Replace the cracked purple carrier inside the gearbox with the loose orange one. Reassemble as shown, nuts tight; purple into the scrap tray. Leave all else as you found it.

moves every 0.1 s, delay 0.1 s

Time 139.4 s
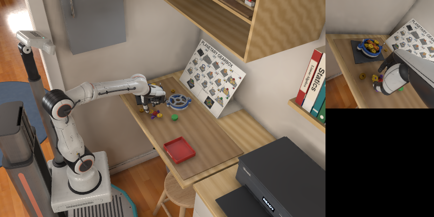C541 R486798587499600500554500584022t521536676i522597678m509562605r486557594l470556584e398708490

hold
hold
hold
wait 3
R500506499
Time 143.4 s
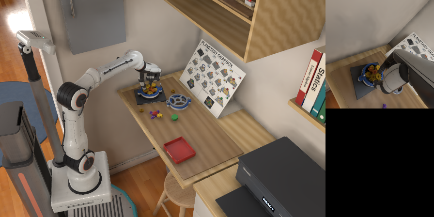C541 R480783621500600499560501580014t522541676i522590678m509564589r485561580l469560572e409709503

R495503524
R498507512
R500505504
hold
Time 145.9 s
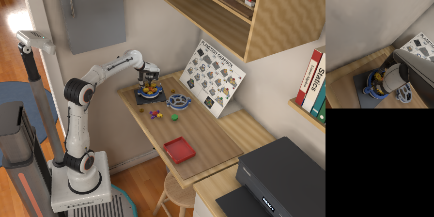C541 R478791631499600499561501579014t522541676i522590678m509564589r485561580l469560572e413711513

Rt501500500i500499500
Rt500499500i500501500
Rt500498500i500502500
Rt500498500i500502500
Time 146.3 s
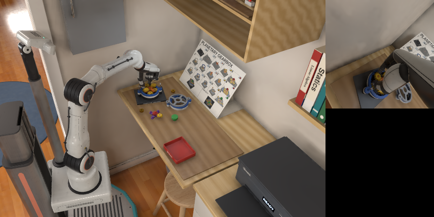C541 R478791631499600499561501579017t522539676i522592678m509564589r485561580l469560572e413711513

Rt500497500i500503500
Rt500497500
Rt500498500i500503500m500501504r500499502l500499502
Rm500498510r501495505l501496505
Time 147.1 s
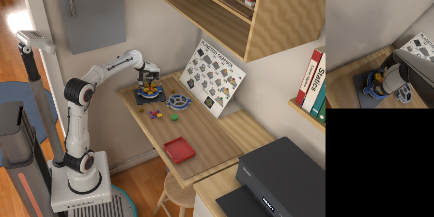C541 R478791631499600499561501579022t522536676i522597678m509562599r486558587l469556579e413711513

R499486499m500499505
R501478494m499500503r500500503l500500502
R505476486500499500500m499500503r500500503
R510482475500498500500r500500503
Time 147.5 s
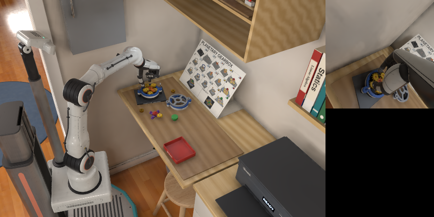C541 R479784630499600499560501580022t522536676i522597678m509562604r486558591l469555584e413710511

R514497464500498500500i499500500r500500503l501500500
R517507456501498500500
R517511455500497500500
R517512455500497499500
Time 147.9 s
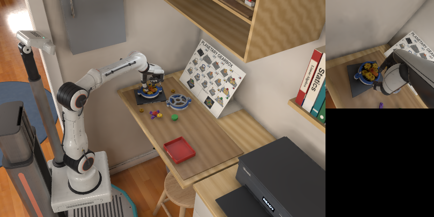C541 R485784614500600500558500582022t522536676i521597678m509562606r486557594l470555585e409709503

R517513456499498499500
R517514455499498500500
R516514457499497500500
R516515458499498500500
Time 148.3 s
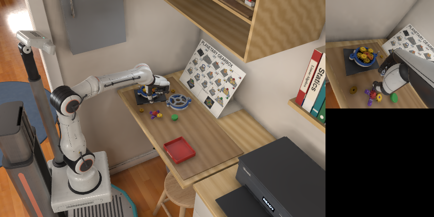C541 R493790594500600500554499584022t522536676i521597678m509562606r486557594l470555585e404708495

R514514462499498500500i501500500
R511514470
R507513482499499500500
R503511491
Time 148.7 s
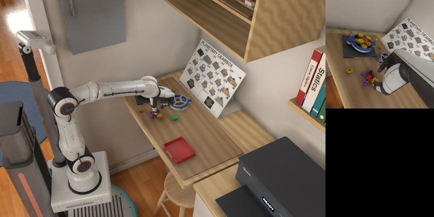C541 R498796580500600501552499586022t522536676i522597678m508562606r486557594l470555585e401708493

Ri499500500
hold
hold
R499500500
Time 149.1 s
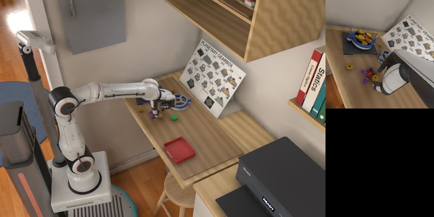C541 R499799579500600500551500586022t522536676i522597678m508562606r486557594l470555585e402708493

R498502500500499500500
R499506500
R500510500
R500511499
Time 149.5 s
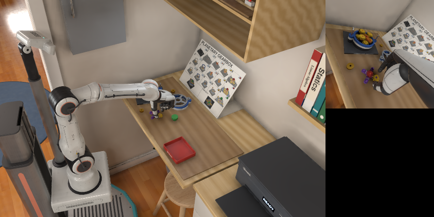C541 R498801579500600500551500586022t522536676i522597678m508562606r486557594l470555585e402708494

R499510499
hold
R500501499
hold
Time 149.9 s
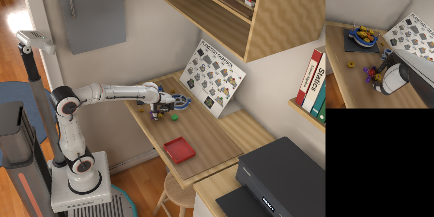C541 R498804579500600500551500586022t522536676i522597678m508562606r486557594l470555585e403708494

hold
Rt499502500i499497500
Rt500504500i500494500
Rt500504500i500494500
Rt500504500i500493499
Rt500504500i501494499
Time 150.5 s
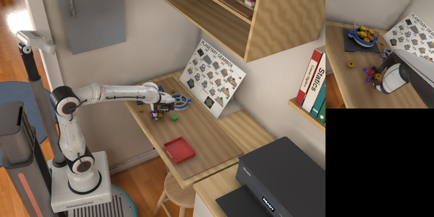C541 R498804579500600500551500586017t522539676i522593679m508562606r486557594l470555585e403708494

Rt499500500i500498499
Rt500504499i500495499m500500498r500500498l500500499
Rt501507498i500493498m500499495r500500496l501500496
Rr500500496
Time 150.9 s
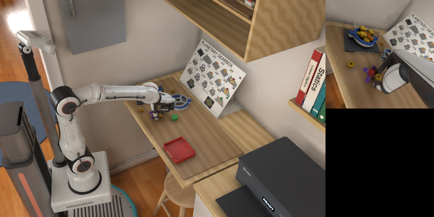C541 R498804579500600500551500586015t521540677i522590678m509562605r486557593l470555584e403708494

Rt501508498i500493498m500500495r500500496l501501496
Rm500500495r500500496l501501496
Rr500500496
Rm500500496r500501496l500501497
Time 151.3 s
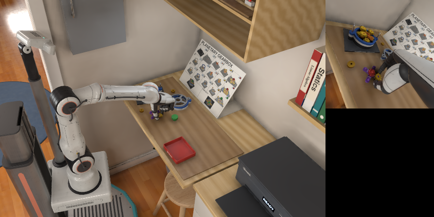C541 R498804579500600500551500586013t521541676i522590678m509562598r486557587l470556579e403708494

R500498500m500500496r500501496l500501497
R499490500
R499480502m500500496r499501496l500501497
R496474516500501500500
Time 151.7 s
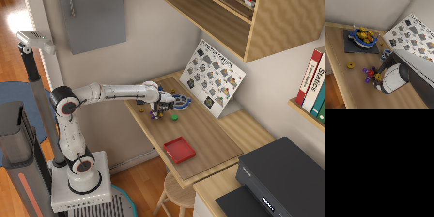C541 R498801579500600500551500586013t521541676i522590678m509562594r486558583l470557575e403708494

R492473531500503500500m500501497r499501497l500501498
R490477541500504500500m500502498r500502498l500501499
R489480546500504500500
R488483547500504500500
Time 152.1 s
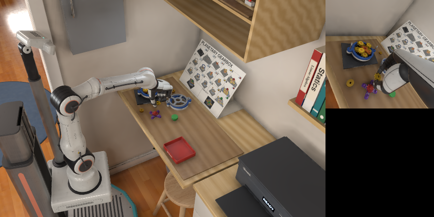C541 R495791594500600499555501584014t521541676i522590678m509563590r486560580l469559573e404708495

R488482548501504499500
R489484545501504499500
R490487541501504499500
R492496528501503500500
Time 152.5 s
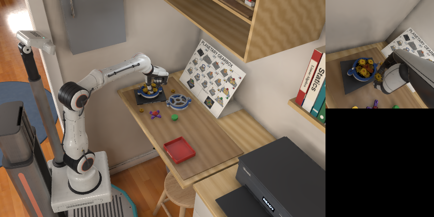C541 R490784614501600498560501580014t521541676i522590678m509564590r486560580l469559573e410709503

R495504516
R498505505
hold
hold
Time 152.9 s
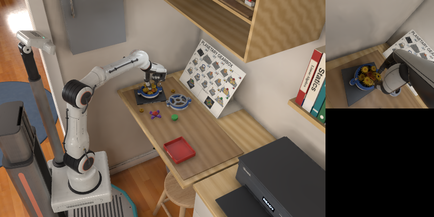C541 R488785621501600498562501579014t521541676i522590678m509564590r486560580l469559573e413710508

hold
R500499499
R501500500
R501501500500499499500
R501502499
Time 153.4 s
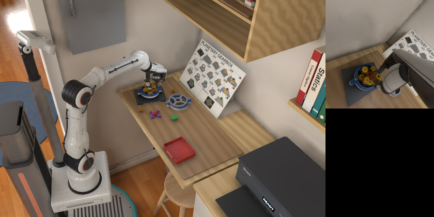C541 R489785621501600499561500579014t521541676i522590678m509564590r486560580l469559573e413710508

R500503498500499500500
R500504499
R500504499
R499504499
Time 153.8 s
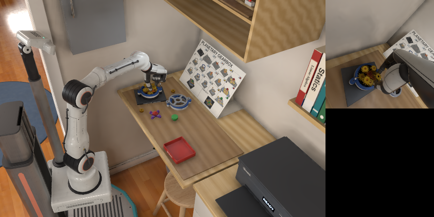C541 R489787621501600499560500580014t521541676i522590678m509564590r486560580l469559573e413710508

R499504499
R499504499
R500503499
R500503499
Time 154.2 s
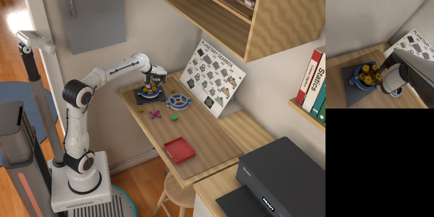C541 R489789621501600499560500580014t521541676i522590678m509564590r486560580l469559573e413710509

R500503499
R500502499
hold
hold
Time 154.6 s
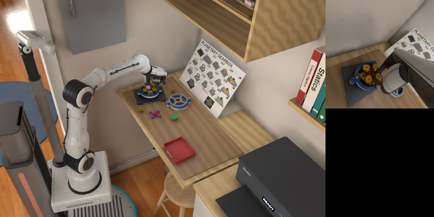C541 R489791621501600499560500580014t521541676i522590678m509564590r486560580l469559573e413710509

Rt502505499i501495499m500500499
Rt500502500i500498500m500500499
Rt500499500i500501500m500500501
Ri500501500m500500501
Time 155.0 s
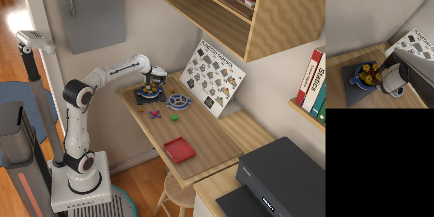C541 R489791621501600499560500580015t521540676i522591678m509564589r486560580l469559573e413710509

Rt500498500i500502500
Rt500498500i500502500
Rt500497500i500502500
Rt500498500i500503500m500499506r500497504l500500503
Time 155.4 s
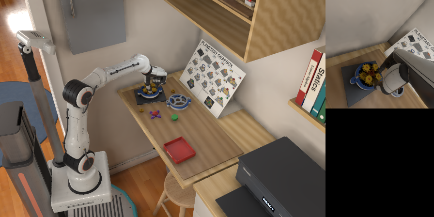C541 R489791621501600499560500580019t521538676i522593678m509564590r486560580l469559573e413710509

Ri500503500r500498509l500499505
Rm500496508r500499507l501497509
Rm500497506r500499504
Rm500498506r500500503l500500504
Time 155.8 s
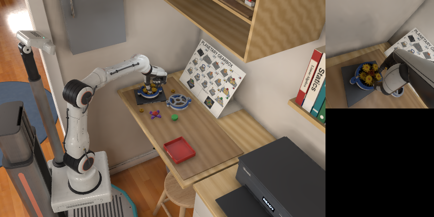C541 R489791621501600499560500580020t521537676i522597678m509560597r486558587l469557580e413710509

R499497499r500500503l500500503
R499489499m500501503r500500503
R500481497500501500500r500500503
R501479488500504500500m499501502r500500503l501499501
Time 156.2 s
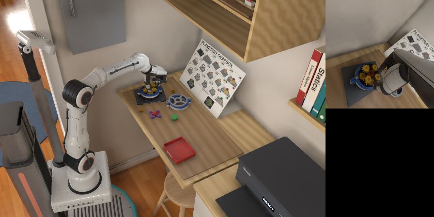C541 R489788621501600499561500580020t521537676i522597678m509560602r486557591l469556584e413710508

R502483476500507500500m499501502
R502495463500511500500
R503509455500515500500m500501502
R504516452500516500500m500501502
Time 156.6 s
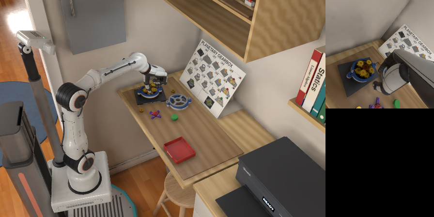C541 R490784609501600499571500571021t521537676i522597678m509561604r486557593l470555585e409709502

R503517452500516501500
R503516454500515501500
R503516459499513500500
R502516471498509500500
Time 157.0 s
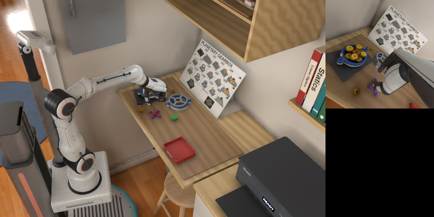C541 R491791589500600501585499552021t521537676i522597678m509561605r486557593l470555585e400708491

R501514485498505500500
R501509494
R500503497
hold
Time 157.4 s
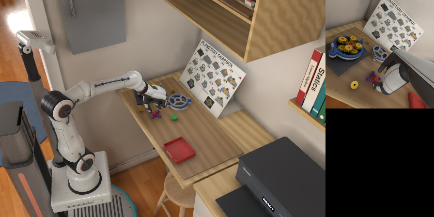C541 R492796583500600500589500546021t521537676i522597678m509561606r486557593l470555585e397708488

hold
R500504500t500502500i499497500
R500509500t500504500i499495500
R500510499i500495500
R499508499t500504501i500494500
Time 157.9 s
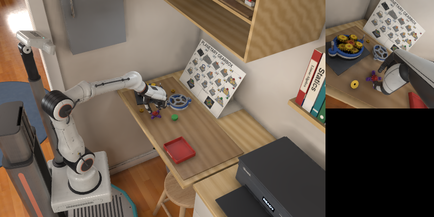C541 R492798583500600499589500546018t521538676i521595678m509561606r486557593l470555585e398708489

R499504499t500503501i500495500
Rt500504500i500496500
Rt501504499i501495499m500501499
R500499499t500502500i500499500m500501500
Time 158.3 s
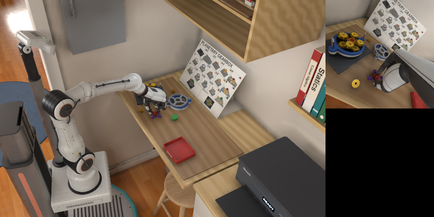C541 R492800583500600499589500546011t521543677i522589678m509561606r486557593l470555585e398708489

Rt500502500i500497500
Rt500504500i500496500
Rt500505500i501494500
Rt500505500i501494500
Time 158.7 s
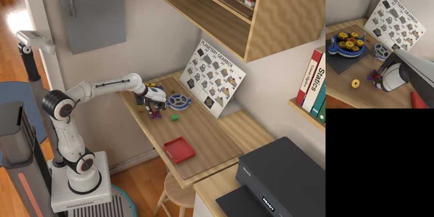C541 R492800583500600499589500546006t521546677i522585678m509562605r486557593l470555585e398708489

Rt500505500i501495500
Rt500505500i500494500
Rt500502499i500498499
Rt500505498i500494498m500499497r500500498l500500498
